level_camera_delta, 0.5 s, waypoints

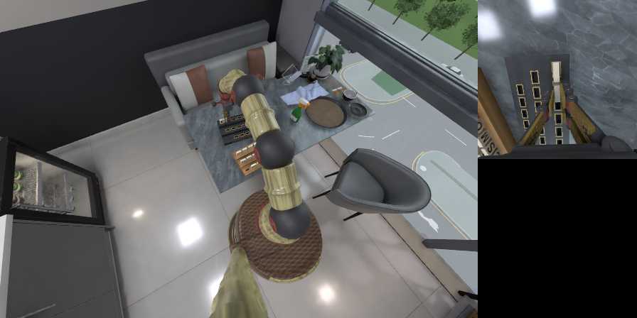R -77 910 759, 0 100 0, -34 0 94, 11. Base. Camera 1017, 0 90 43, 100 0 0

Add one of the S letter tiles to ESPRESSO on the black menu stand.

R500501500500500500515 B500500500
